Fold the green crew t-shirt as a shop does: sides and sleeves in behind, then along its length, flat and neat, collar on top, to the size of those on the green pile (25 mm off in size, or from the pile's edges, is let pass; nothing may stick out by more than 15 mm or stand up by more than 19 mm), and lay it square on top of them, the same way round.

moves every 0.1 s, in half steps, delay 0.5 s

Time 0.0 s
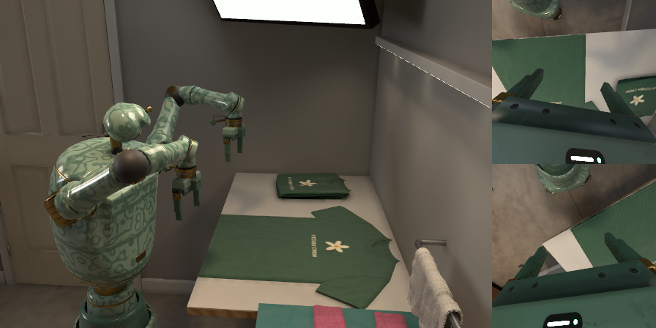C519 R450663604500600501540499592110e423599537 L487647700500600500540499592110e425592738

hold
B500500502
B501499507
B503497514
B504495522
B505494529
L498498500 B506494536
B508493543
B509491549
B510489555
R498498498 B511489560
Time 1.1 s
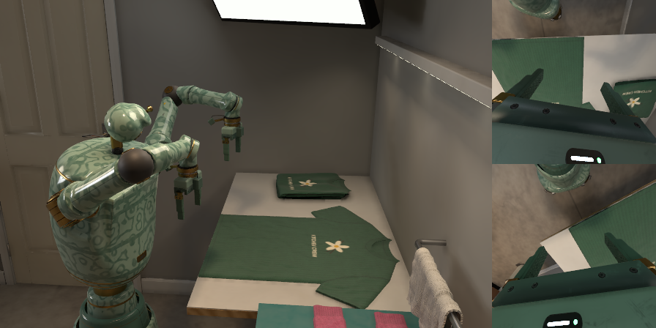C519 R452663606500600501535499594110e429599538 L484647704500600500535499594110e420592740

B512488566
B513488570
L500500500 B514487574
B514486578
B515485580
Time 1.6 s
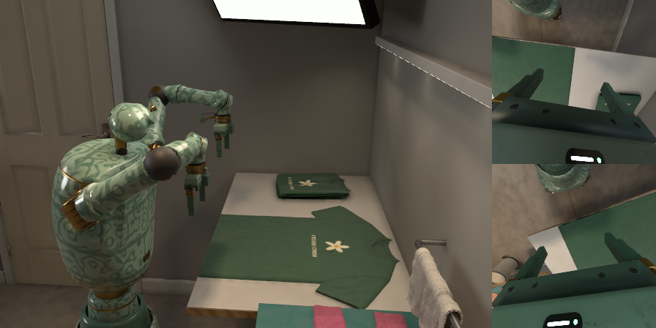C519 R458663615500600501518500598110e449599545 L472647718500600500518500598110e401592741

B516485583
B516485584
B516485586
B516485586
B516485586
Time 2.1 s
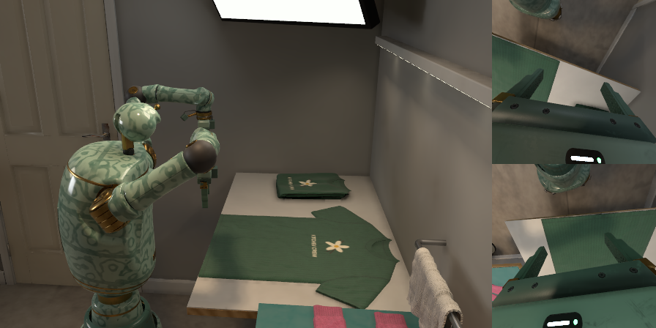C519 R464663631500600500491500600110e474599562 L450647734500600500491500600110e375592737

B516485585
B515485583
B515486581
B514486578
B514487574
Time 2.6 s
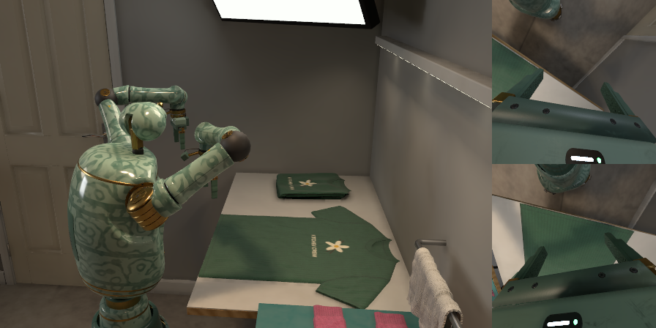C519 R465663649500600500464500593110e493599582 L423647743500600500463500593110e352592727

B513487571
B512488566
B511489561
B510490556
B509491550
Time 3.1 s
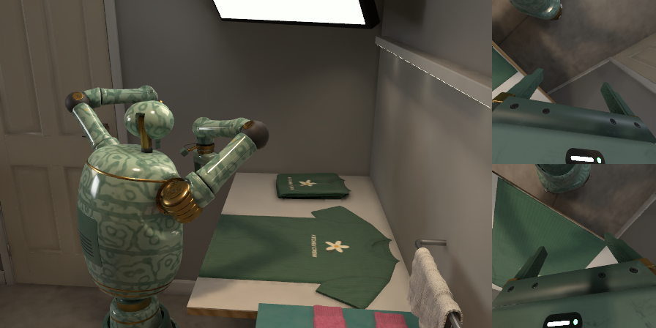C519 R460663669500600500435500576110e508599618 L389647744500600500435500576110e326592704

B508492544
B507493537
B505494530
B504496523
B503497516
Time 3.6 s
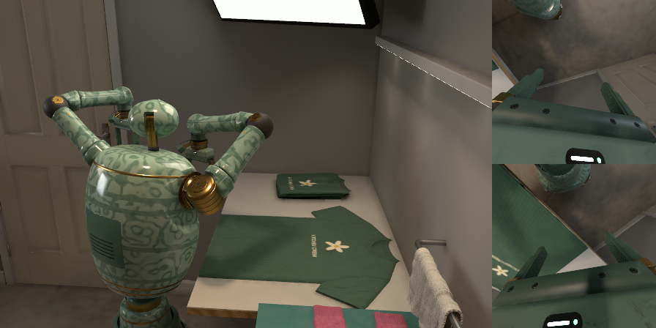C519 R453663681500600500419500559110e512599642 L366647739500600500419500559110e315592685

B502498508
hold
hold
hold
hold
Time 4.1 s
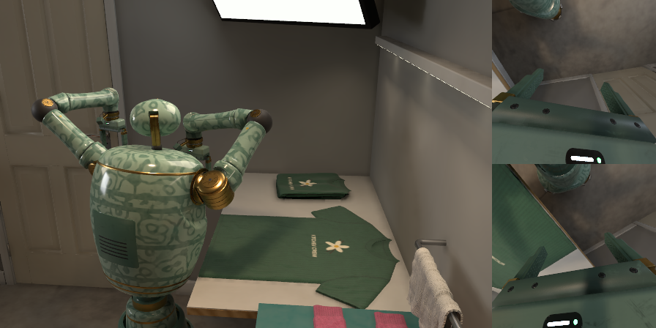C519 R448663687500600500413500549110e511599653 L356647734500600501413500549110e311592676

hold
R522502498502504498500
R548504495502510498494
R572506493504514498500
R584510492504516496490
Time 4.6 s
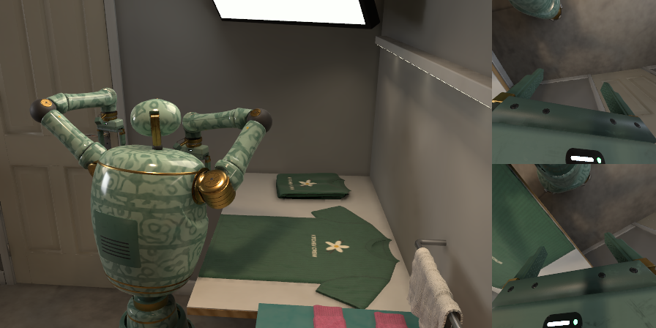C519 R448663687500600500413500549110e511599654 L355647733500600500412500548110e311592676

R590510491503518494500
R590510491503518494496
R592510491503518494500
R592510491503518494496
R590510491503518494500e547520449
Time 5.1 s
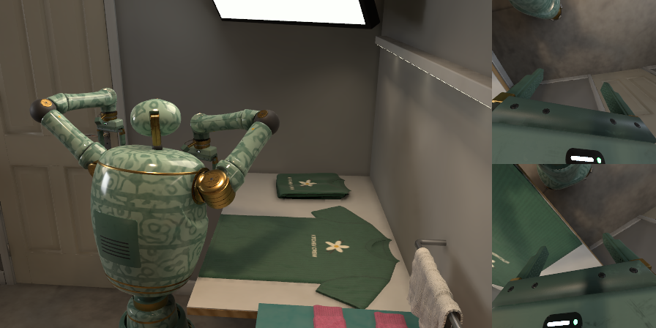C519 R461665686502600502417500556100e521599647 L355647733500600500412500548110e311592676

R590510491503518494496
R590510493503520494500
R590510493505520493496
R590508493505518493500
R590508491503518494496
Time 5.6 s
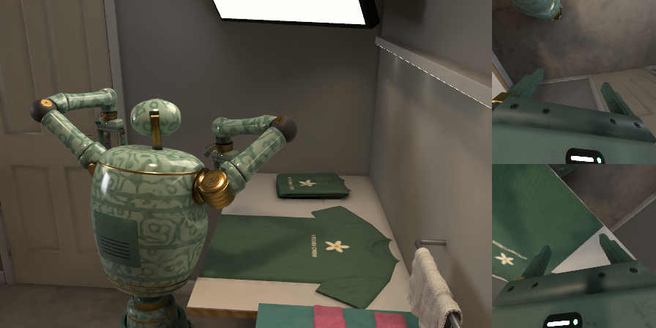C519 R483667684507600505427502568092e532602636 L355647733500600500412500548110e311592676

R590510491503518494500
R590510493503518494496
R590510491503518494500
R592510491503518494496
R590510491505518493500
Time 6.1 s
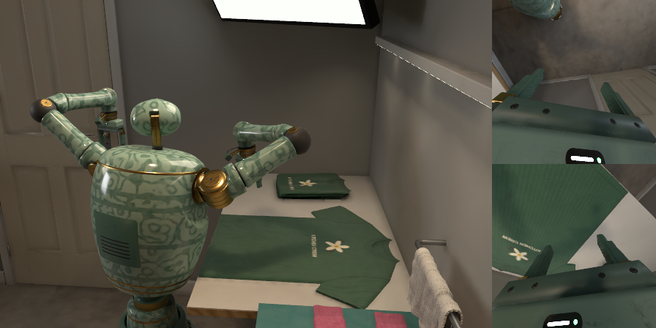C519 R507670683512599507440502580080e542608622 L355647733500600500412500548110e311592676

R590510493505518493496
R590510493503518494500
R590510493503518494497
R588516491503518492500
R585522490503516492497
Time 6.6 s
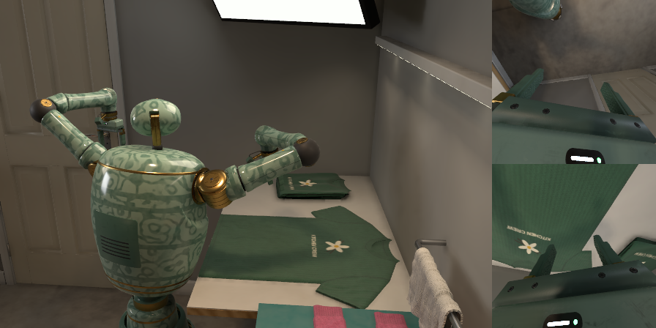C519 R534673680519598508456501590072e548616608 L355647733500600500412500548110e311592676

R583530490503514490500
R581534490503514490497
R581538490501514488500
R580538492501514488500
R580538492503514490500
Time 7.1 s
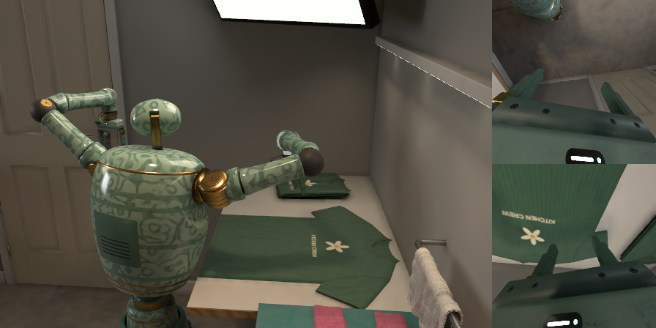C519 R558678678525596507471501596062e551622602 L355647733500600500412500548110e311592676

R581538490503514490495
R581538490501514488500
R582536492501514488500
R580536492503514490500
R580538492503514490495
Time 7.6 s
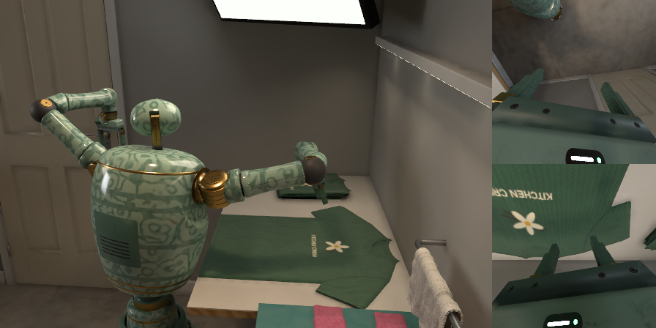C519 R580688676535594504484502599059e552628602 L355647733500600500412500548110e311592676

R580538492503514488500
R580538492501514488497
R580538492501514490500e493524547
R578536494503512490500e491528553
R564528496503510490500
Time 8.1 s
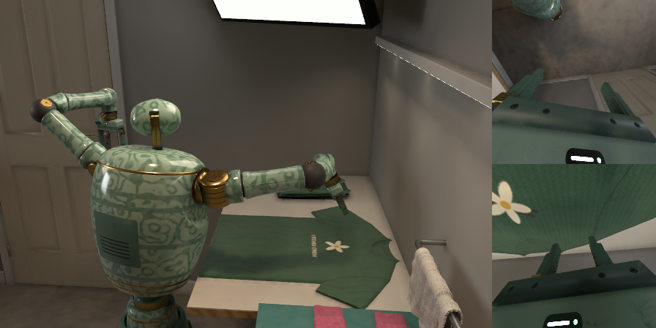C519 R602698673543590499498502600049e553634607 L355647733500600500412500548110e311592676

R544520498501508492500
R522510500
R506502503
hold
hold
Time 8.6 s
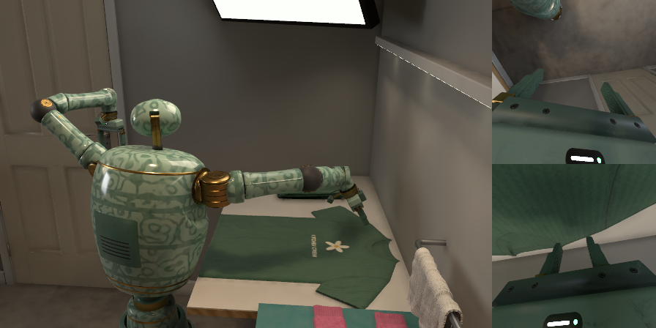C519 R622708670551586494510501599046e551642619 L355647733500600500412499548110e311592676

hold
hold
hold
R500498502
hold
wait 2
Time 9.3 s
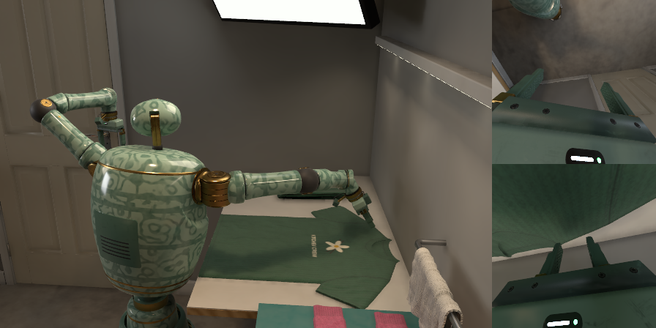C519 R625710670552585493512500599046e550644622 L355647733500600500412499548110e311592676

hold
L498504498498500498500
L496512496496498496500
L495522494493496493500e483526508
L495534490489496489500e473540513
L495544488486498485500e471548515
L501552486482498484500e470556519
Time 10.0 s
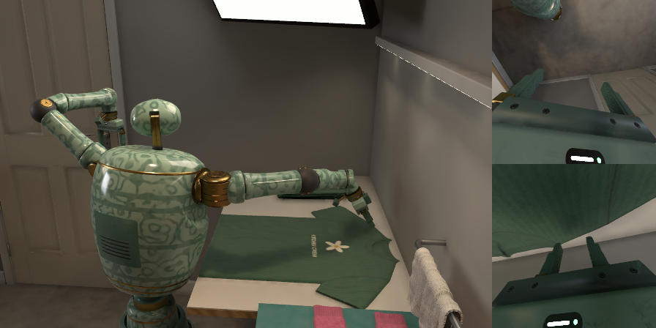C519 R625709670552585493512500599046e550644622 L355647733500600500412500548110e311592676

L508560481478498482500e471568527
L518568478476502482500e473578533
L530574477476504480500e477586536
L544576476474508478500e486594546
L558574476474512478500e497600555
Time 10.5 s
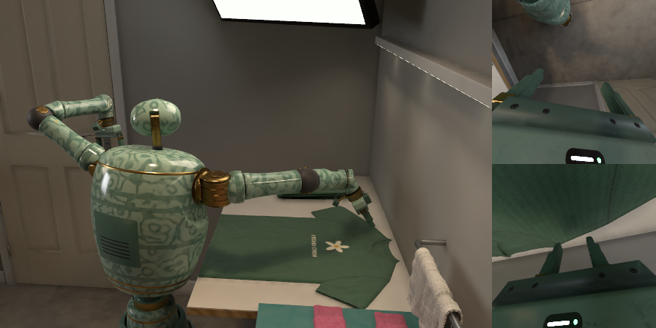C519 R625709670552585493512500599046e549644622 L354657731511599489412515545110e304603679

L572568479476516480500e512604565
L587562483482520480500e527598572
L602554490488522479500e544592576
L616546495492522481500e560586578
L628534495496524482500e578574583
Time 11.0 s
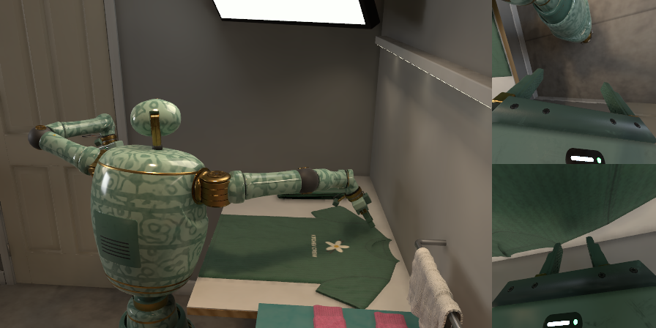C519 R625709670552585493512500599046e549644622 L363676725528590466420541543110e300626690

L636526491503526486500e594564581
L641518484507528487500e606546578
L642510476509530489500e618530573
L640504468513534491500e627512566
L635500459518534494500e632498555
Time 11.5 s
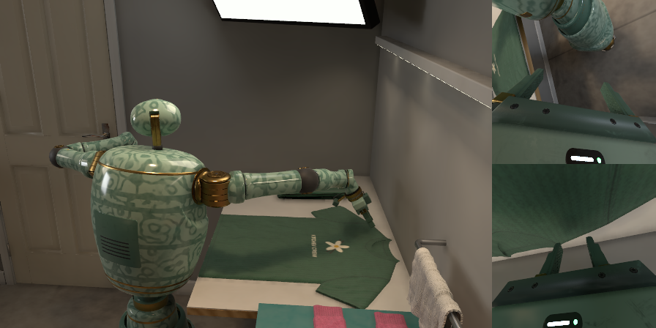C519 R625709670552585493512500599046e550644622 L388690723534580450436558550110e309647706

L626498451520532498500e635484545
L617496446524532498500e634472533
L605496445526532499500e631462519
L595496444528532501500e625454508
L581498446530530501500e618450496
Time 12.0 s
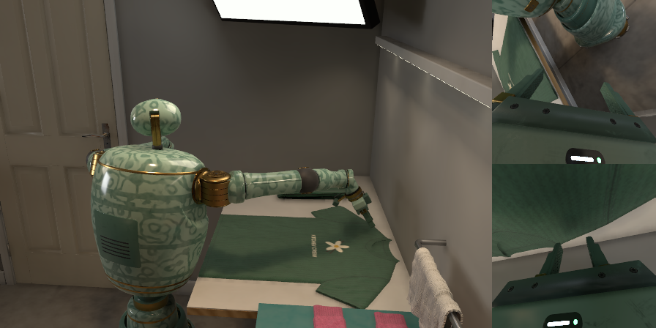C519 R625709670552585493512500599046e549644622 L425693717525580446459559569110e338658727

L570502451532526501500e605450488
L560504456530524501500e596450478
L550504461528522501500e586452473
L543504468528520501500e575456470
L534504475526518499500e562462472
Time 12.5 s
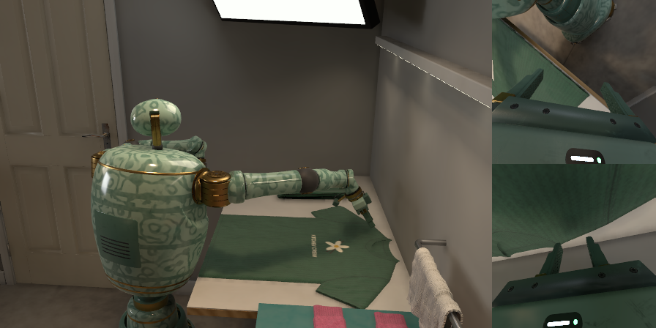C519 R625710670552585493512500599046e550644622 L456693702508593463486538591110e381647734

L528504479522516500500e550466473
L520504482518512500500e544472474
L517502486516508500500e532478479
L509502493510506499500e521486486
L506500497506504499500
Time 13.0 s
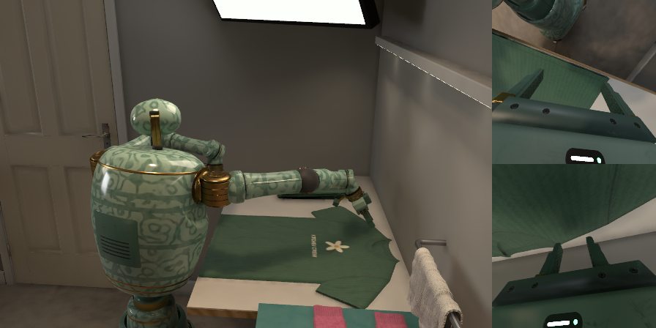C519 R625710670552585493512500599046e549644622 L469695692501599488504512599110e403635727

hold
hold
hold
hold
R500500500 L500510498500500500488
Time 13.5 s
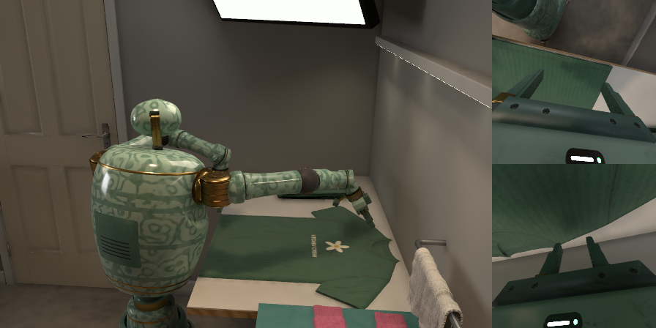C519 R625710670552585493512500599046e550644622 L473696689500600500512500599110e410629722

R504502500 L500524498500500500469
R506504499 L500536498
R506504499 L500540498500500500481
R508504499 L500544498
R508504499 L500544498500500498486
R506508499 L500544498
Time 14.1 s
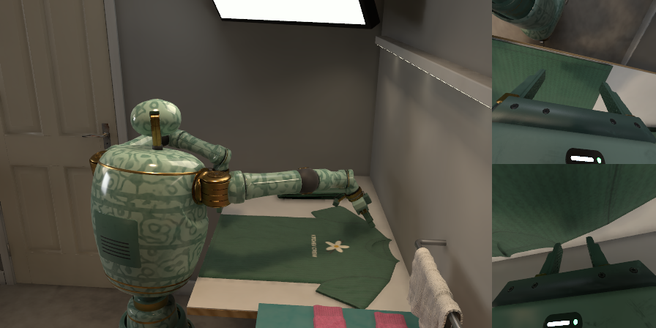C519 R626710670552585493512500599046e549644623 L473698689500600500512500599079e411631722

R504510500 L498542500
R504514500 L500534498
R502514500 L500524498
R498510500 L500512500
L498504500
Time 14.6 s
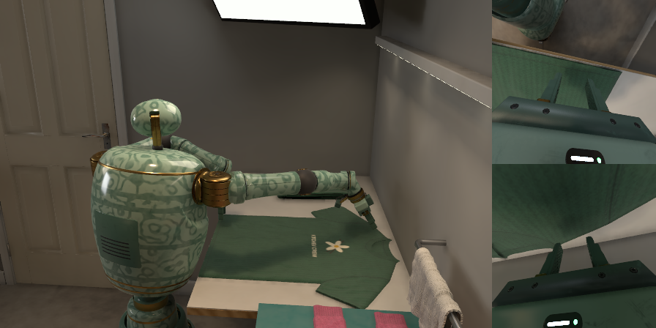C519 R628712670552585493512500599046e548647626 L474710689500600500512500599045e412639722

R500498498
hold
hold
hold
hold
